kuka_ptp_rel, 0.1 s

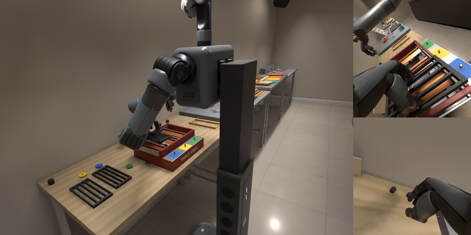R joints 12 35 -11 85 14 -62 40, 613 -429 167, 0 0 -100, 90 -43 0, 17, tips 17 30 123, 25 64 125, 6 63 124, -13 40 66. L joints 17 32 -45 117 53 -76 -33, 403 18 166, -3 10 -99, 2 99 10, 49, tips 16 -14 124, 26 -79 125, 6 -79 124, -14 -42 56. Torso joints 875. Base. Camera -381 810 656, 57 -75 -33, -81 -58 -6

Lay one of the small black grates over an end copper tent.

R: PTP_REL {A1 0.05, A2 0.00, A3 -0.01, A4 -0.10, A5 0.03, A6 0.04, A7 -0.03}
R: GRIP(16.3)
L: PTP_REL {A1 0.05, A2 -0.09, A3 -0.08, A4 -0.25, A5 -0.02, A6 0.12, A7 -0.10}
L: GRIP(33.6)
